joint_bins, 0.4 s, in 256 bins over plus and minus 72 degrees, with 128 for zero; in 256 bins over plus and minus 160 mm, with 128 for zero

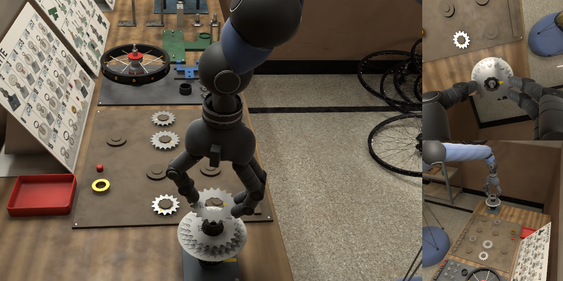R joints -37 135 32 105 -67 29 13, 727 -450 165, -1 -1 -100, -55 83 -1, 59, tips 0 -41 170, 15 40 172, -15 40 172. Torso joints 587. Base. Camera 1137 -87 728, -58 -54 -62, -71 71 4

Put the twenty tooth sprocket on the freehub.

125 129 128 128 130 126 133 73 128 128 128 128 128 128 128 128 128 128 128 128 128
